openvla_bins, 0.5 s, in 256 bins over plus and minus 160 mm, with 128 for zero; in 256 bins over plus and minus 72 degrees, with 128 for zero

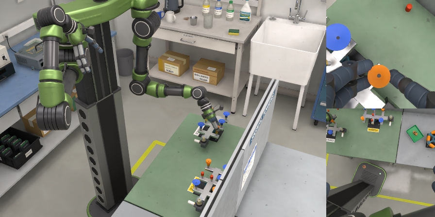R -277 -194 1394, 42 75 51, -24 63 -74, 126, tips 0 -75 146, 12 74 147, -12 74 147. L 303 106 1990, 44 67 60, 16 60 -78, 17, tips 0 17 145, 12 -18 146, -12 -18 146. Base. Camera 2285, -3 -80 -61

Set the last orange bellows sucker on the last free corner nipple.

128 128 128 128 128 128 255 128 128 128 128 128 128 128 128 128 128 132 132 129 128 128 5 128 132 130 128 124 129 128 125 129 128 128 128
